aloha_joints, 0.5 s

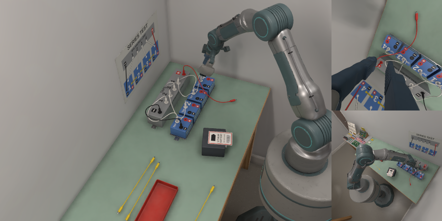R joints 26 40 95 -5 21 -44, 647 -310 260, 35 -21 -91, -31 89 -33, 26. Torso joints 312. Camera -12 893 1447, 41 -52 -75, -83 -56 -7
[0.454, 0.696, 1.654, -0.091, 0.366, -0.759, 0.29, 0.312]

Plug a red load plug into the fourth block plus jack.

[0.542, 0.610, 1.864, 0.213, 0.221, -0.370, 0.29, 0.312]
